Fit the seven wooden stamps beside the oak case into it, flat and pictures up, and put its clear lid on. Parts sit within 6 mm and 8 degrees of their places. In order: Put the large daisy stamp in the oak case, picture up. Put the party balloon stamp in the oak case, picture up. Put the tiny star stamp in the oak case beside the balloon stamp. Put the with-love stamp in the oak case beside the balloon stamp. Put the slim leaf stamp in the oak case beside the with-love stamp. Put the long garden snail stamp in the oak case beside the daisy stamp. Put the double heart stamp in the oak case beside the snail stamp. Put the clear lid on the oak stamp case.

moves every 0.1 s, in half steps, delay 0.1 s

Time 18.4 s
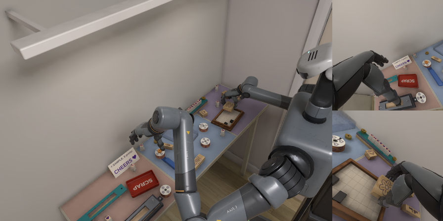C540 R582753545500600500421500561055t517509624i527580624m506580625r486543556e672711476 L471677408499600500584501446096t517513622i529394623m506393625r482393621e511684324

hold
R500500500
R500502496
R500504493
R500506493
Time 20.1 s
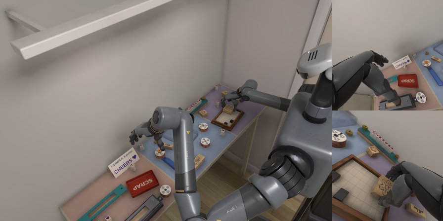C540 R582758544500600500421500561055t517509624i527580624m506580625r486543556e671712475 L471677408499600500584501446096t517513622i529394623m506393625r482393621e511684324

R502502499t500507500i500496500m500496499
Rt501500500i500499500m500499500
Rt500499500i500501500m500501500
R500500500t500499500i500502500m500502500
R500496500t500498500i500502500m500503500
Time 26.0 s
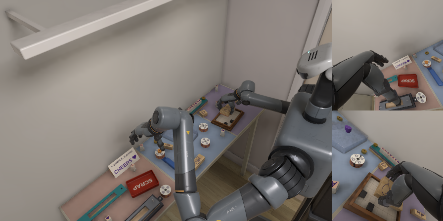C540 R572748524500600501421500562055t517510624i527581625m506581625r487542557e672714472 L471677408499600500584501446096t517513622i529394623m506393625r482393621e511684324

R499536494
R502522499
hold
R500500500
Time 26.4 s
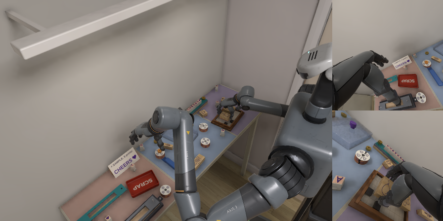C540 R572753523500600500421500561055t517510624i527581625m506581625r487542557e672714470 L471677408499600500584501446096t517513622i529394623m506393625r482393621e511684324

hold
R500500500
R501504502
R500510504501500497500
R500512504
R501512502
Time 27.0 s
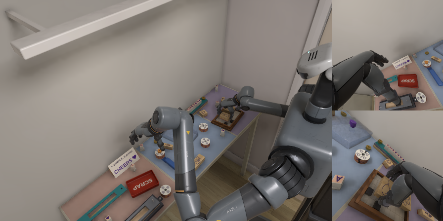C540 R572754523501600501421501561055t517510624i527581625m506581625r487542557e671715471 L471677408499600500584501446096t517513622i529394623m506393625r482393621e511685324

R500512500
R499512498
R501510497
R502506496
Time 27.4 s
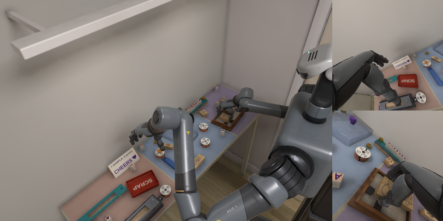C540 R572757523501600501421501561055t517510624i527581625m506581625r487542557e671715470 L471677408499600500584501446096t517513622i529394623m506393625r482393621e511685324

R501504497
hold
R500502500
hold
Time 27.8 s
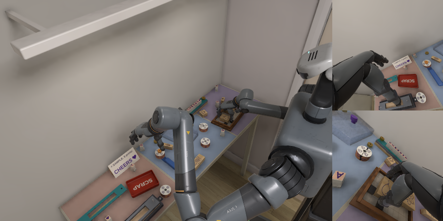C540 R572758523501600501421501561055t517510624i527581625m506581625r487542557e671715470 L471677408499600500584501446096t517513622i529394623m506393625r482393621e511685324

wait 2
Rt500507500i500496500m500496499
R500502500t500499500i500499500m500499500
Ri500501500m500501500
Rt500499500i500502500m500502500
R502498499t500499500i500503500m500503500
R500490500t500498500i500503500m500503500
R500478500t500497500i500504500m500504500
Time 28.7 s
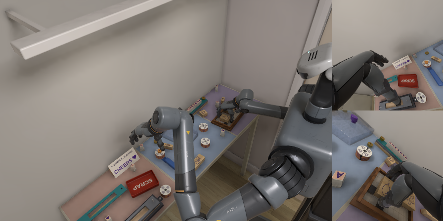C540 R572757523501600501421501561061t517507624i527584625m506584625r487542557e671715470 L471677408499600500584501446096t517513622i529394623m506393625r482393621e511685324

R500466500t500498500r500499505
R500458500
R500458500m500501500r500499505
R500472500r500499505
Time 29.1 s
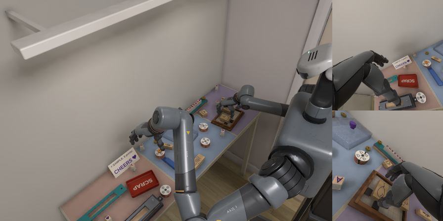C540 R572749523501600501421501561065t517505624i527587625m506587625r487541562e672714472 L471677408499600500584501446096t517513622i529394623m506393625r482393621e511685324

Rt500501500r500499504
Rr500500503
hold
Rr500500501
Rt499498500i500503500m500495499
Rt500492500i501509501m500478490
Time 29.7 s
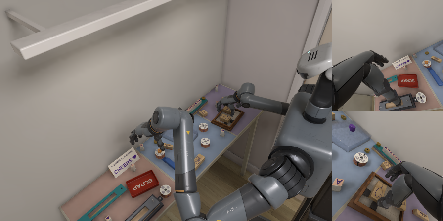C540 R572748523501600501421501561065t517506624i527587625m506587625r487540566e672714472 L471677408499600500584501446096t517513622i529394623m506393625r482393621e511685324

Rt500486499i501513500m500464473
Rt500484498i501513499m500465461
Ri501509498m500480463
hold
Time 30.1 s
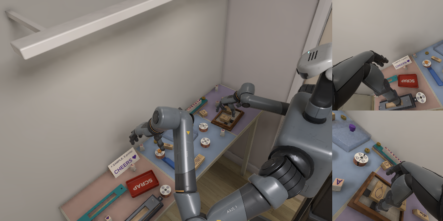C540 R572748523501600501421501561067t517493623i529601625m506551598r487540567e672714472 L471677408499600500584501446096t517513622i529394623m506393625r482393621e511685324

hold
Rm500500497
hold
Rt500505501i500501500m500500499
R500490504t500513502i499495501
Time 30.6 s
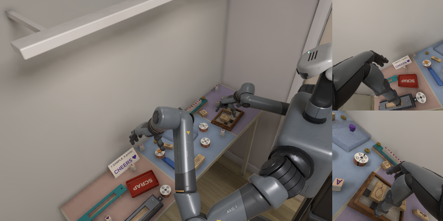C540 R572748523501600501421501561069t516488622i529602625m506544575r487540567e672714472 L471677408499600500584501446096t517513622i529394623m506393625r482393621e511685324

R502474511t500517501i499489500
R502468527t500514500i499488500
R504472542t500511500i499491499
R507478559t500512500i499490500
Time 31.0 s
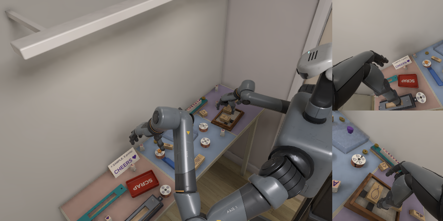C540 R573744526501600501421501561047t517504624i528592625m506544575r487540567e671713475 L471677408499600500584501446096t517513622i529394623m506393625r482393621e511685324

R505484571499500503500i499488500
R506490585i499488500
R508494593i499490500
R510498596i499495500
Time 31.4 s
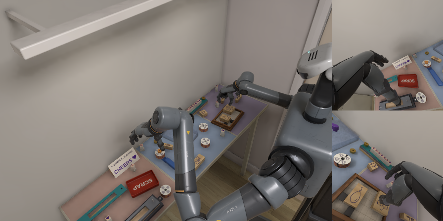C540 R574740543501600500421501561028t517516624i526577625m506544575r487540567e667709484 L471677408499600500584501446096t517513622i529394623m506393625r482393621e511685324

R510504599t500501500i500497500
R508512593t500503500
R508522581501502502500t500501500
R506534561t500504499i499495499m500500499r500500499
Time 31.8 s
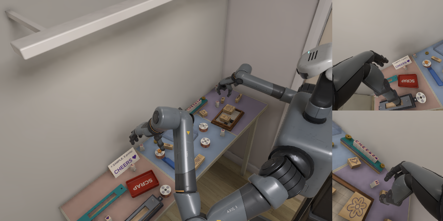C540 R576742564501600500421501561024t517518624i526572625m506544575r487540567e660705492 L471677408499600500584501446096t517513622i529394623m506393625r482393621e511685324

R503544540t500503500i500499500m500499500r500500501
R502548520t500502500i500501500m500500501r500500501
R501546506m500500501
R500532500
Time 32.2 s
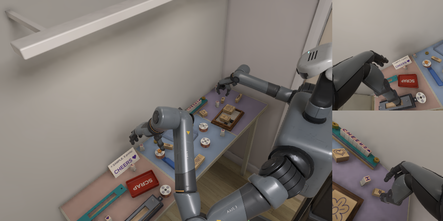C540 R577752572500600500421500561021t517520623i526571625m506544575r487540567e656706493 L471677408499600500584501446096t517513622i529394623m506393625r482393621e511685324

Rr500500499
hold
hold
R502514499t500504500i500496500
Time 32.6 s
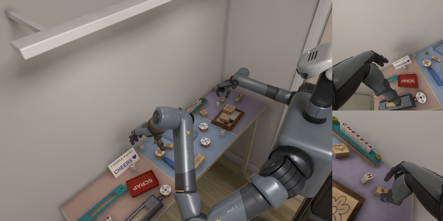C540 R577755572500600500421500561021t517520623i526572625m506544575r487540567e656707492 L471677408499600500584501446096t517513622i529394623m506393625r482393621e511685324

R501526497t500505500i500495500
R501532497499500498500
R502528499t500504500i500495500
R500520500t500503500i500495500
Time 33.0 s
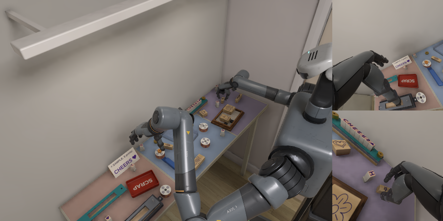C540 R577760571501600500421501561014t517525623i525567625m506544575r487540566e654708491 L471677408499600500584501446096t517513622i529394623m506393625r482393621e511685324

R500512500t500503500i500495500
Rt500503500i500495500
Rt500504500i500495500
Rt500504500i500495500
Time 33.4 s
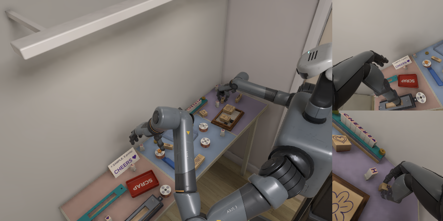C540 R577762572501600500421501561008t517528623i525562625m506544575r487540566e654708491 L471677408499600500584501446096t517513622i529394623m506393625r482393621e511685324

Rt500502499i500497499m500500499
Rt501506498i500493497m500500498r500500498
R500498500t501512496i499489495m500500497r500500497
R500488500t501513497i499488496m500500497r500500497
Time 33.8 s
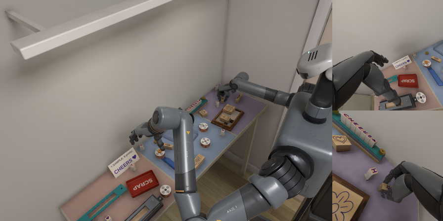C540 R577762572501600500421501561006t517529623i525559625m506544574r487540565e654708491 L471677408499600500584501446096t517513622i529394623m506393625r482393621e511685324

R500474500m500500497r500500497
R499460498t503512497m500500497r500500497
R501450497i499488495m500500497r500500497
R500440493500502500500m500500497r500500497
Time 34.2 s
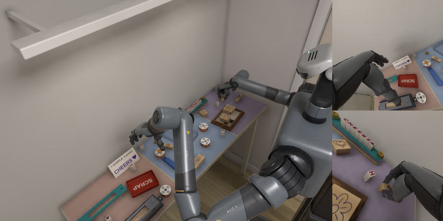C540 R577756571501600500421501561005t515530623i525559625m506544570r487540561e656707492 L471677408499600500584501446096t517513622i529394623m506393625r482393621e511685324

R500436481500504500500
R499442454500506500500m500500497r500501498
R500454426498508501500
R501472407498510501500t504512497m500500497r500501498
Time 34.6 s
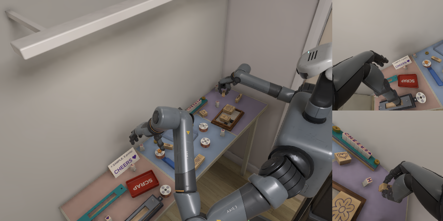C540 R577743564501600500423500564005t515530623i525559624m506544567r487541558e662707489 L471677408499600500584501446096t517513622i529394623m506393625r482393621e511685324

R500486398500512500500
R499496396499512498500
R499502396499512498500m500501499r500501499
R499504396498512501500
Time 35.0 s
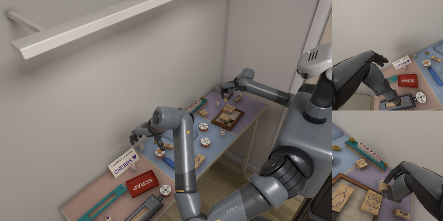C540 R577740543500600500430500571005t516530623i525559624m506544564r487542557e669711478 L471677408499600500584501446096t517513622i529394623m506393625r482393621e511684324

R498506399498510501500
R499508408499510498500
R500512417499508498500
R499518431498506501500
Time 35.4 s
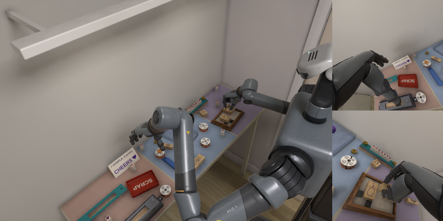C540 R577741521500600500436500577005t516530623i525559624m506545564r486542556e673715468 L471677408499600500584501446096t517513622i529394623m506393625r482393621e511684324

R499524447500504500500
R499530470499502498500
R499532487
R500522496
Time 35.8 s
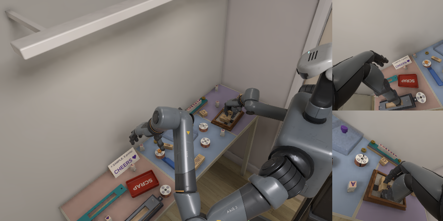C540 R576746512500600500438500579005t516530623i525559624m506545564r486542556e674717462 L471677408499600500584501446096t517513622i529394623m506393625r482393621e511684324

hold
hold
R501500502500502500500
hold
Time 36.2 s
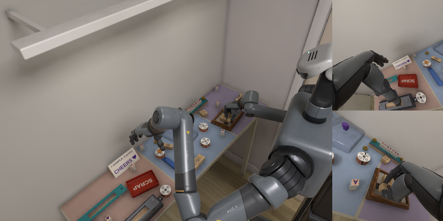C540 R577748511500600500438500579005t516530623i525559624m506545564r486542556e674717462 L471677408499600500584501446096t517513622i529394623m506393625r482393621e511685324

R500500500
hold
R503506501503504501500
R503512501504508502500
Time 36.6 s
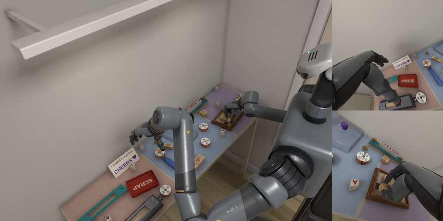C540 R577749512500600501440500580005t516530623i525559624m506545564r486542556e674717461 L471677408499600500584501446096t517513622i529394623m506393625r482393621e511685324

R503514501504506502500
R500512500
R500512500
R500514500
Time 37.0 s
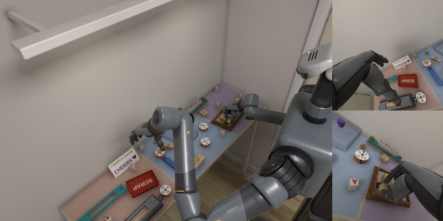C540 R577751512499600502442498581005t516530623i525559624m506545564r486542556e674718459 L471677408499600500584501446096t517513622i529394623m506393625r482393621e511685324

R500518500e502498503
R500520500e501498502
R500522500
R500520500
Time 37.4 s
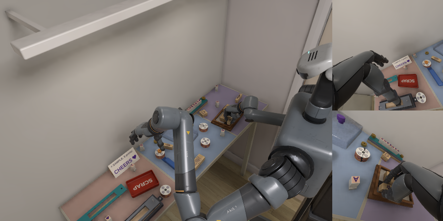C540 R577755512499600502442498581005t516530623i525559624m506545564r486542556e675717459 L471677408499600500584501446096t517513622i529394623m506393625r482393621e511685324

R500514500
R500506500
hold
hold
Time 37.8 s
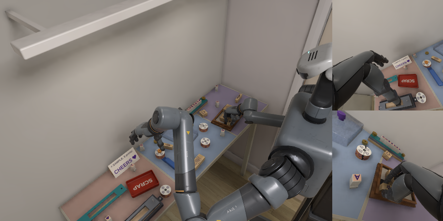C540 R577758512499600502442498581005t516530623i525559624m506545564r486542556e675718458 L471677408499600500584501446096t517513622i529394623m506393625r482393621e511685324

R500500500t503509498i499491497
R500502500t501503499i500497499
Rt500499500i500501500
Rt500499500i500501500
R500496500t500498500i500502500
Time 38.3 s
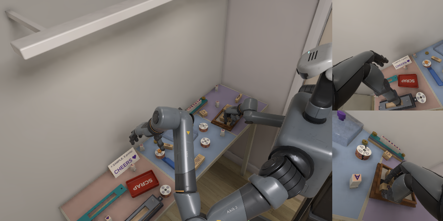C540 R577758512499600502442498581008t516529623i525561625m506545564r486542556e675718458 L471677408499600500584501446096t517513622i529394623m506393625r482393621e511685324

R500490500t500498500i500502500
R500478500t500497500i500502500
R500468500t500499500i500503500m500499503r500499503
R500460500i500503500m500499507r500499505
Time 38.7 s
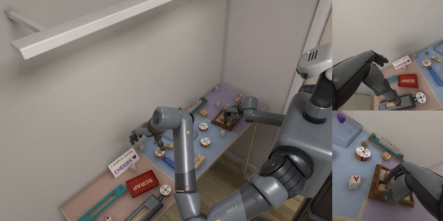C540 R577754512499600502442498581011t516526623i525564625m506545564r487542557e675718459 L471677408499600500584501446096t517513622i529394623m506393625r482393621e511685324

R500458500t501500500m500499507r500500506
R500472500m500500506r500499506
Ri500501500m500500504r500499505
Rm500500503
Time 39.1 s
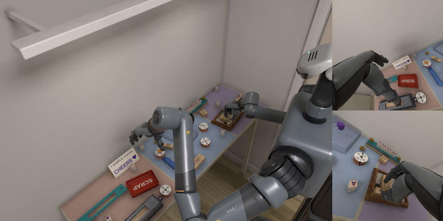C540 R577748512499600502442497581012t517526623i525566625m506544573r487541565e674717460 L471677408499600500584501446096t517513622i529394623m506393625r482393621e511685324

Rm500500502r500500502
Rr500500501
Rt500496502i501506502m500500505
Rt500484502i502518502m500505522
Rt500471500i503531500m500527542
